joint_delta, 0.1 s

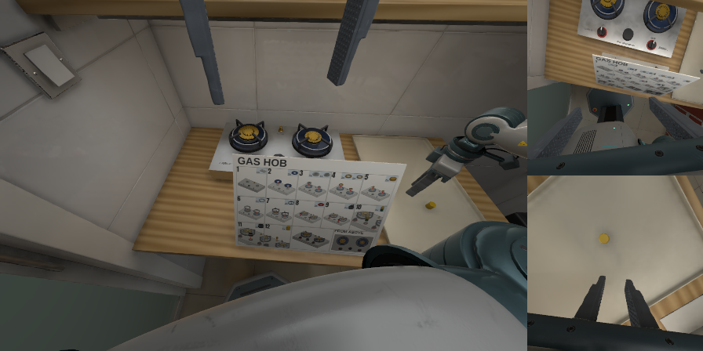R joints 83 109 -94 122 -94 80 -13, 297 -610 74, 0 0 -100, -45 89 0, 37. L joints 130 2 -69 99 -46 101 -71, 309 -95 495, -1 -1 -100, 0 -100 1, 128. Torso joints 668. Base. Camera 124 -24 585, 58 -16 -80, -27 -96 0

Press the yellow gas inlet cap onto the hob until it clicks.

R507543468458498477291500 L498500499504498498501500 T503 B500500500
